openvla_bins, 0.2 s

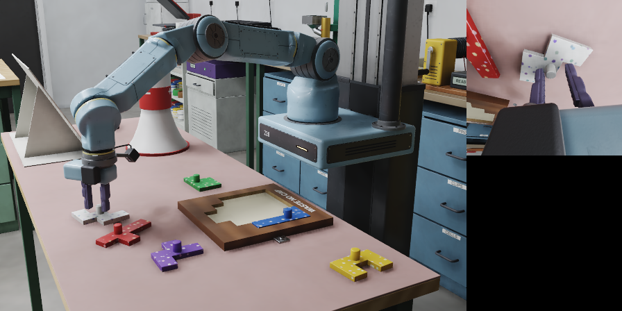R -269 102 1117, 1 96 29, -93 -10 35, 30. Base. Camera 446, -1 -96 -29

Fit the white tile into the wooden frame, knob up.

128 131 129 128 128 128 107 128 128 128
